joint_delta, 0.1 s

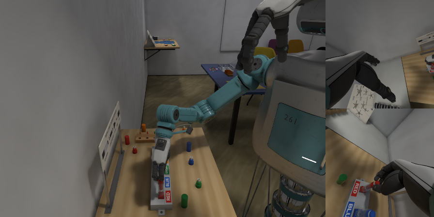R joints 36 30 -19 95 49 -77 -17, 546 -229 935, 4 -1 -100, 78 63 3, 10, tips 15 34 125, 24 59 125, 6 59 125. L joints 123 7 -60 75 72 -115 61, 472 27 1383, 0 0 -100, -100 0 0, 96, tips 15 12 123, 21 -106 124, 4 -106 125. Torso joints 350. Base. Camera 834 252 1465, -48 -77 -43, -85 53 -1

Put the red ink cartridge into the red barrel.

R488511516540529470480511t500492500i500509500m500509500 L502499500498500499500500 B500500500
